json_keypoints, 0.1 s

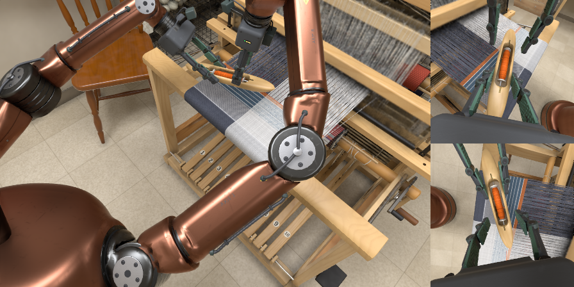R 704 -447 887, 15 11 -98, 94 -33 11, 70. L 734 -369 846, -19 -72 -67, -93 34 -11, 44. Camera 64 -396 1470, 55 2 -84, 5 -100 1
{"right": {"points": [685.5, -459.8, 1004.9, 661.7, -431.9, 882.1, 745.8, -461.3, 891.9]}, "left": {"points": [757.1, -282.9, 926.1, 704.6, -358.4, 842.8, 763.9, -380.3, 849.5]}}

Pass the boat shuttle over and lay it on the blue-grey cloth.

{"right": {"points": [671.8, -487.0, 1045.9, 647.9, -459.3, 923.2, 732.0, -488.7, 932.8]}, "left": {"points": [765.0, -280.3, 893.1, 711.6, -352.7, 809.2, 760.4, -375.4, 815.1]}}
